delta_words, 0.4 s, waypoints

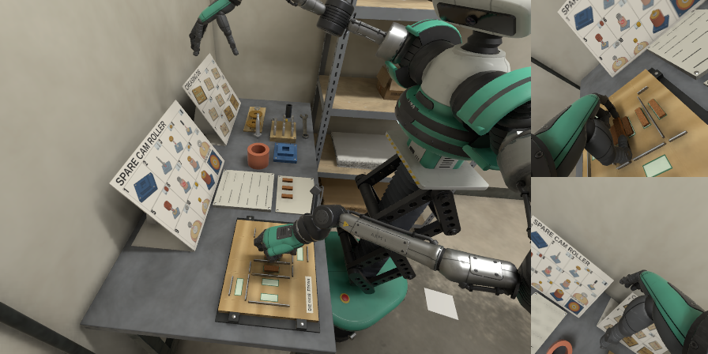R -141 224 785, 3 100 -1, -100 3 1, 96, tips 15 -12 123, 21 106 124, 4 106 125, -13 107 122, -28 104 102. L 45 604 349, -1 100 0, 100 1 -9, 22, tips 17 -21 107, 17 -71 108, 6 -46 62, -10 -42 56, -22 -42 51. Base. Camera 657, 2 68 73, 100 -3 0

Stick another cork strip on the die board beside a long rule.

R right 0 L left 15 down 12 near 62 tipaway 0 close 15t500493498i501507497m500500500r500500501l500500500 B500500500
